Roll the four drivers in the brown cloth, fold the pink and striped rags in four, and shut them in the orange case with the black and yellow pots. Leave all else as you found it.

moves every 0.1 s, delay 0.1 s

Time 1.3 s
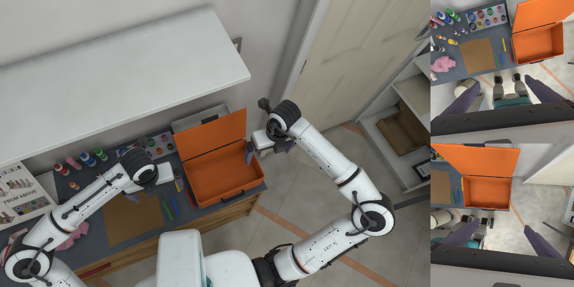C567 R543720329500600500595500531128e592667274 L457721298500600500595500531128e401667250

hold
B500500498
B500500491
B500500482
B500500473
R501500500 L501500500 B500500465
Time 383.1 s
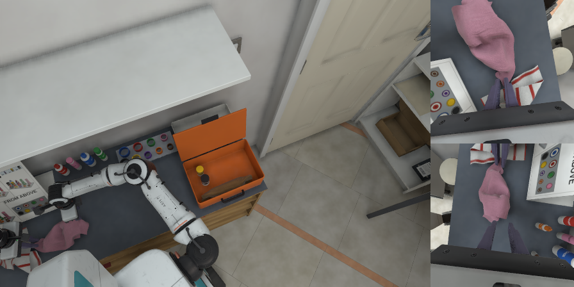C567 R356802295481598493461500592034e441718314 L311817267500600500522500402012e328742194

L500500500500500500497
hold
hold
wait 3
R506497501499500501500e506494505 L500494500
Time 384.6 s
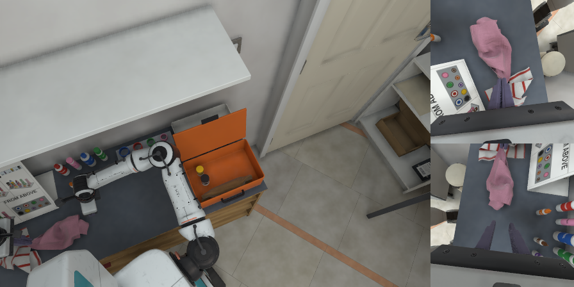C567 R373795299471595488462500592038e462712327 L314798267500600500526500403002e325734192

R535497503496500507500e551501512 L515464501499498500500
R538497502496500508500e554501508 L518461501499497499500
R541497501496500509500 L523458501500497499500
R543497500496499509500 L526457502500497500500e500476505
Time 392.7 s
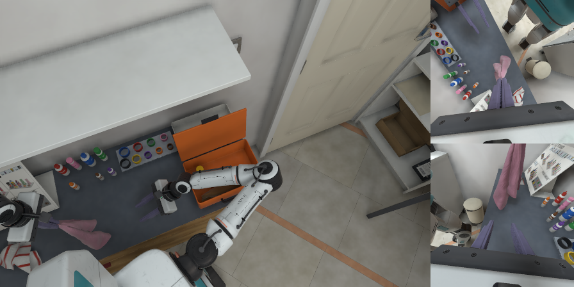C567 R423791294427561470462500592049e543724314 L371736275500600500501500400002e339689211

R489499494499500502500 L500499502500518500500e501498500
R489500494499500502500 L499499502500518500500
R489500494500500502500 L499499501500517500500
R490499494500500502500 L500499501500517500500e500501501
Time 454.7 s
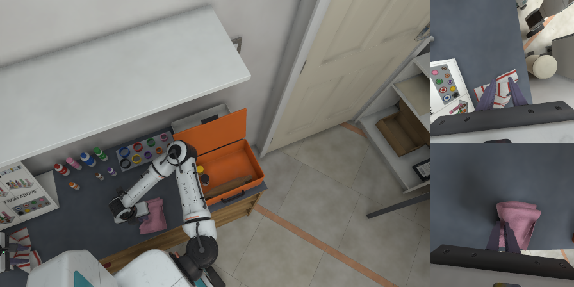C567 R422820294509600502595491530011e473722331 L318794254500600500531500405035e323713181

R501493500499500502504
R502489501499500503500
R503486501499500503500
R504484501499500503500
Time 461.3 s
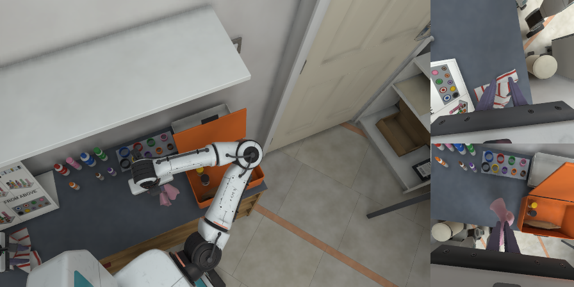C567 R450752309496600509592500540011e523700323 L318794254500600500531500405035e323713181

hold
hold
R497500499501503500500 L507499502501499498500
R494501498501506500500 L516498504503498495497
R490501497500509500500 L524497506505496492500
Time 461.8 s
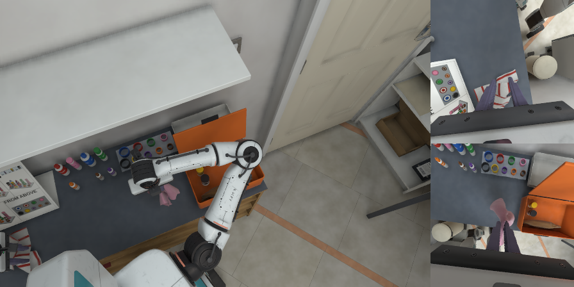C567 R449752309496599509592500538011e523699323 L319794255501600501531500405035e323713181

R487502496500512500500 L530497507506495491500
R486502495500513500500e484488502 L533496509506495490500
R487502495500512501500 L532496508506495489497e500501494
R487501495500512501500 L532496509506495489500
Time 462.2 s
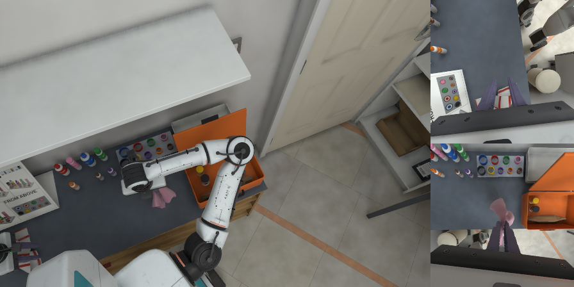C567 R444753308498599510597499522011e516695325 L331793258513599510538504407032e323715177

R487502495500513501500 L533495509506495489500
R486502495500513500500 L532496508507495489500
R486502495500512500500 L531495508507495490500
R486501495500512501500 L532495508506495490497
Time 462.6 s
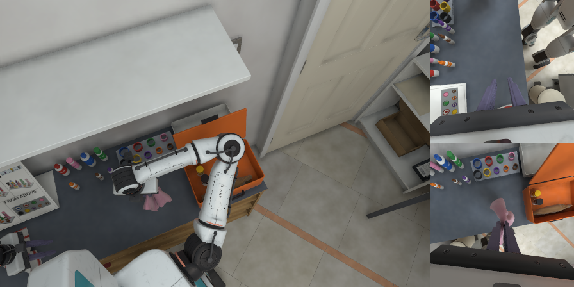C567 R439753305500599511600500503010e509691325 L345791262527594521546506411031e323717174

R487502495500513501500 L532495509506495489500
R487502495500513500500 L532495509507495489500
R486502495500512500500 L531494509507495489500e500505492
R487502495500512500500 L531495508506495489500e500505493
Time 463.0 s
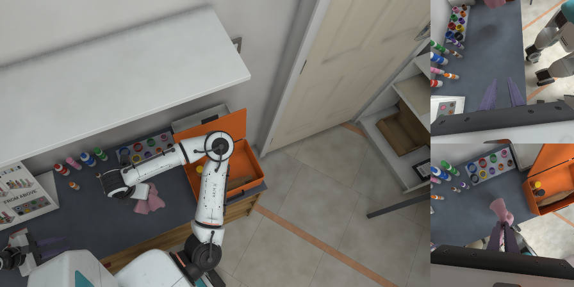C567 R433754303502599510599500484010e501688325 L359788266539586532553507416028e323720171

R487502495500512501500 L531495509506495490500e500505495
R487502495500512501500 L531495508506495490497e500506494
R486501495500513500500 L531493508507495489500
R486502495500513500500 L531494508507495489500
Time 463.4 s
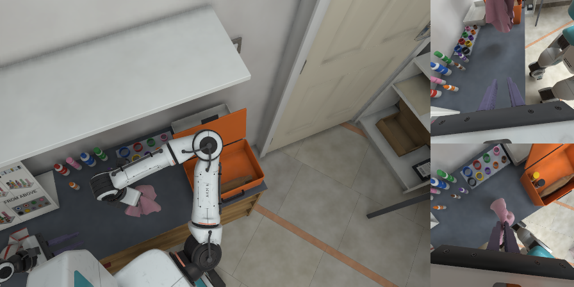C567 R427755301503599510594500466010e494686324 L372786270548576543561506421028e323722169

R486502495500512500500 L531494509506495490500
R487502495500512501500e485493496 L531494509506495490500
R487502495500512501500e485493495 L531493508507495489497
R487501495500512500500 L530494508507495489500
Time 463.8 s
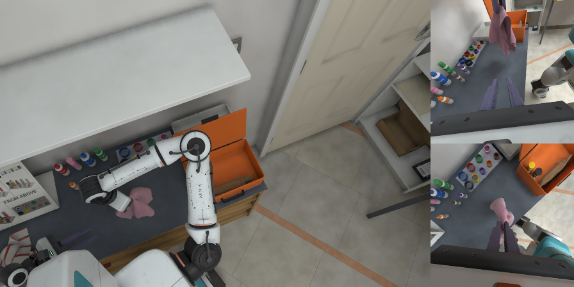C567 R421756298505599509586500449010e486683323 L386783274555563554568504426025e323726168

R487502495500512500500 L528494508506495490500
R489502496500510501500 L523495507505496492500
R493501497500507501500 L516496504504497495500
R497500499500503500504 L508498501502499497500
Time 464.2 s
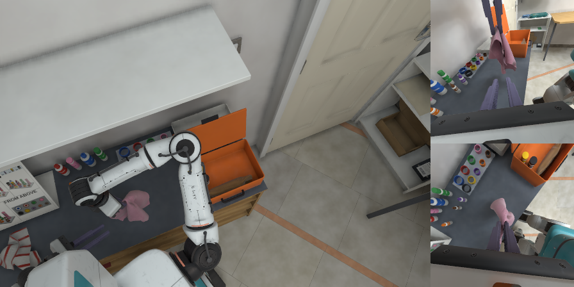C567 R416757296507599508576500435010e480681321 L397781278559550564573500432022e324729170

R499500500500501500504
L500500500500500500500
hold
R500500500500500500497
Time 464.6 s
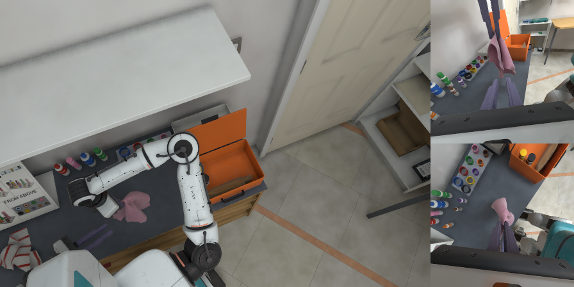C567 R415757296507599508573500432003e479681321 L399780278560547565574500433022e324730171

hold
hold
R500500500500500500504
hold
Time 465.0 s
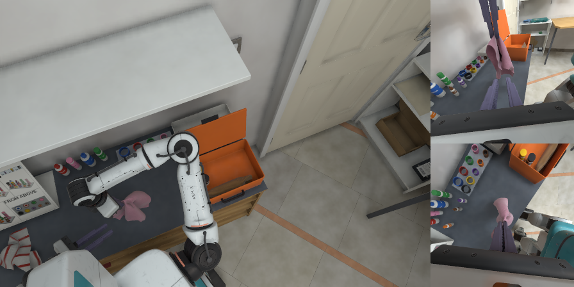C567 R415757296507599508573500432002e479681321 L399780278560547565574500433022e324730171

hold
hold
hold
hold
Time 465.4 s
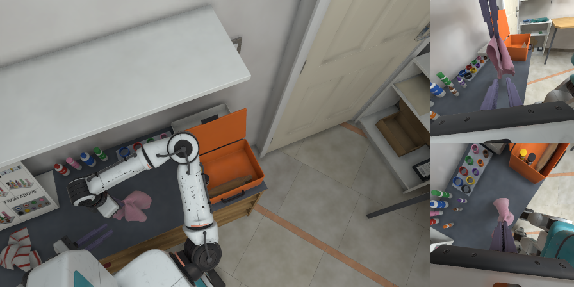C567 R415757296507599508573500432002e479681321 L399780278560547565574500433022e324730171

hold
hold
hold
hold
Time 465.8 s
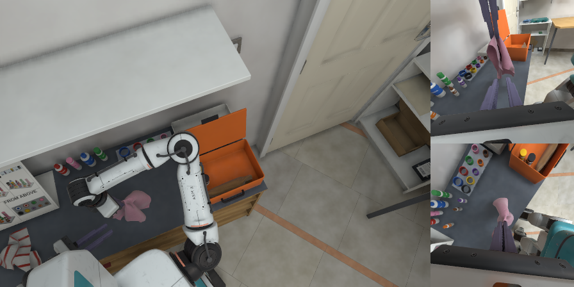C567 R415757296507599508573500432002e479681321 L399780278560547565574500433022e324730171

hold
hold
hold
hold
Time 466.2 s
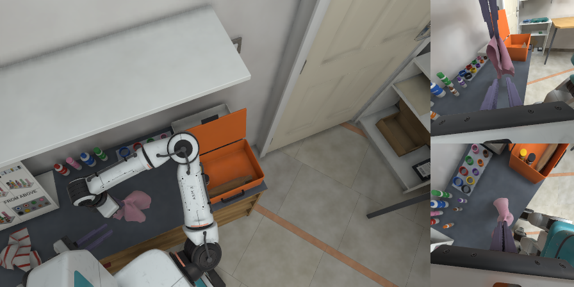C567 R415757296507599508573500432002e479681321 L399780278560547565574500433022e324730171

hold
hold
hold
L501501505501500499500
L502501510502500498500
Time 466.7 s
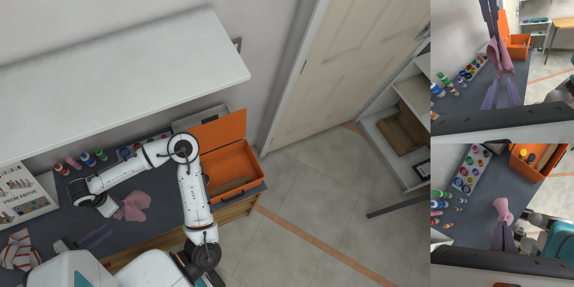C567 R415757296507599508573500432002e479681321 L399780278560547565574500433022e324730171

L504501514503500497500
L506501517503500497500
L507502517504500496500
L508503516504500496500
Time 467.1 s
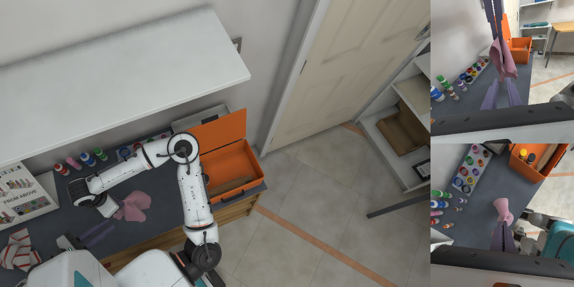C567 R415757296507599508573500432002e479681321 L401781284561542567574500432022e324734175

L509504515503499497500
L510504514502499499500e502502519
L511506513502500499500e502500520
L511506512e503502519
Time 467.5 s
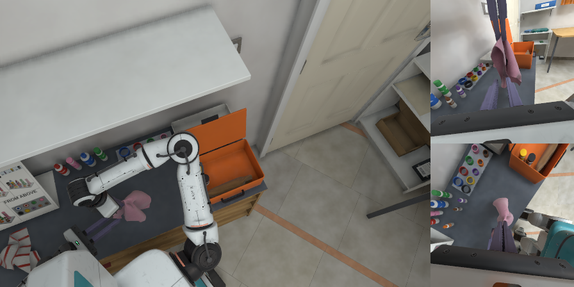C567 R415757296507599508573500432002e479681321 L405783291563537569574500433022e325740182

L510506509501500499500e503503515
L507504506e502501511
L504502503e500499505
hold
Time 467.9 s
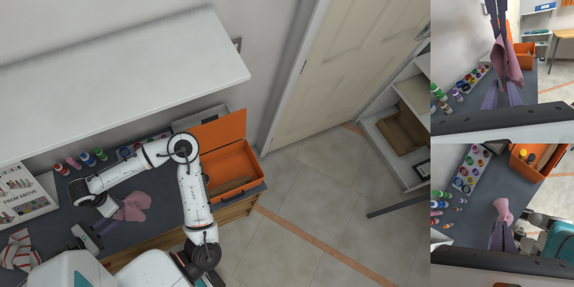C567 R415757296507599508573500432002e479681321 L409785295564534569574500432022e326741188

R500499500
hold
hold
hold
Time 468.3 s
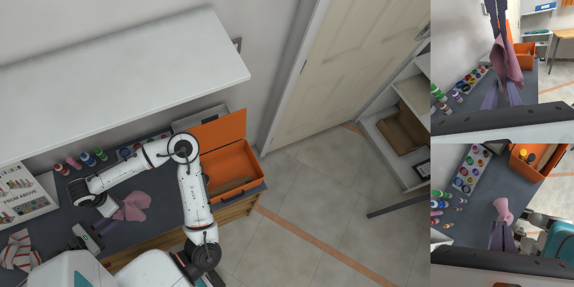C567 R415757296507599508573500432002e479681321 L410785295563534569574500432022e326740189

hold
hold
hold
hold
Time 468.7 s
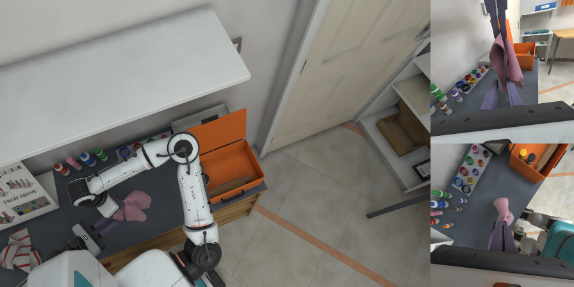C567 R415757296507599508573500432002e479681321 L410785295563534569574500432022e326740189

hold
L500500500500500500494
hold
hold
L500500500500500500494
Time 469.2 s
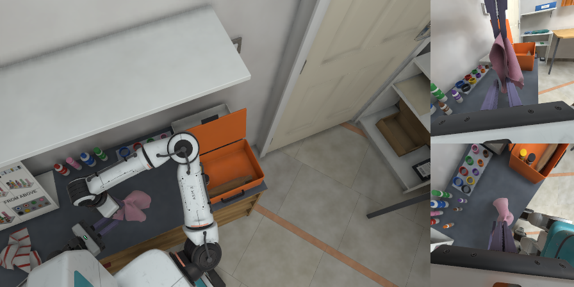C567 R415757296507599508573500432002e479681321 L410785295563534569574500432016e326740189

hold
L500500500500500500497
hold
L500500500500500500497
